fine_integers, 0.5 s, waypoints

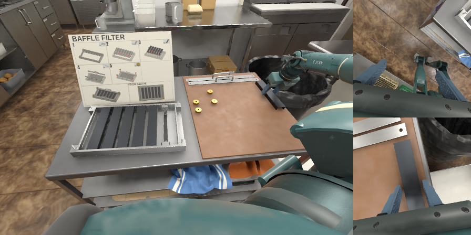R 410 -739 32, 31 -14 -94, -41 -91 0, 46. L 337 277 239, 0 1 -100, 0 -100 -1, 110. Base. Head -30 46. Camera 99 -40 493, 60 -35 -72, -50 -87 0
40950,-73855,3150,29526,-6370,5246,4629,33666,27747,23888,-31350,-4,-10,11000,0,0,0,-5245,8037

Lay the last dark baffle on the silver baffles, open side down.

40937,-73871,2373,29534,-6372,5241,809,33662,27744,23894,-31347,-5,-14,11000,0,19,-1,-5240,8036
